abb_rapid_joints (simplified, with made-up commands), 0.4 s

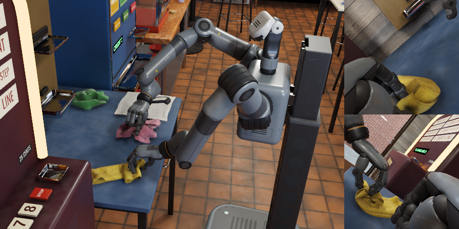R joints 113 31 -114 82 -135 -27 -113, 516 194 841, 4 53 -85, 6 85 53, 0, tips 24 43 81, 23 47 124, 6 44 75, -13 40 67. L joints -13 140 -35 138 -33 -39 159, 454 344 786, 37 7 -92, -92 -8 -38, 12, tips 17 -32 123, 25 -59 125, 6 -60 124, -13 -54 121. Torso joints 472. Base. Camera 22 1524 1705, 22 -85 -48, -96 -27 3
T_ROB_R: MoveAbsJ [113.4,30.7,-114.5,82.4,-134.6,-26.9,-112.8], v10, fine, tool0;
T_ROB_R: g_MoveTo 0.0;
T_ROB_R: Set_thumb [23.7,43.4,80.7];
T_ROB_R: Set_index [23.5,46.9,123.7];
T_ROB_R: Set_middle [5.6,44.1,75.3];
T_ROB_R: Set_ring [-13.1,40.4,66.8];
T_ROB_L: MoveAbsJ [-12.7,139.5,-34.8,137.7,-32.6,-39.3,159.3], v10, fine, tool0;
T_ROB_L: g_MoveTo 11.5;
T_ROB_L: Set_thumb [17.4,-31.5,123.1];
T_ROB_L: Set_index [24.6,-59.3,124.5];
T_ROB_L: Set_middle [5.6,-59.8,124.1];
T_ROB_L: Set_ring [-13.2,-54.0,121.3];
Set_torso [472.2];
Set_base [0.0,0.0,0.0];

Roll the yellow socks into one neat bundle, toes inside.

T_ROB_R: MoveAbsJ [113.5,24.5,-113.8,76.5,-136.1,-29.8,-110.0], v80, fine, tool0;
T_ROB_R: Set_thumb [23.8,43.8,80.1];
T_ROB_R: Set_index [23.5,45.8,123.9];
T_ROB_R: Set_middle [5.6,44.1,75.2];
T_ROB_R: Set_ring [-13.0,40.6,66.7];
T_ROB_L: MoveAbsJ [-8.3,141.6,-43.4,138.3,-36.0,-39.6,163.9], v100, fine, tool0;
T_ROB_L: g_MoveTo 11.1;
T_ROB_L: Set_thumb [17.3,-32.0,123.0];
T_ROB_L: Set_index [24.7,-58.6,124.0];
T_ROB_L: Set_middle [5.6,-59.8,124.2];
T_ROB_L: Set_ring [-13.4,-54.2,121.0];
Set_base [-6.5,0.2,-3.2];
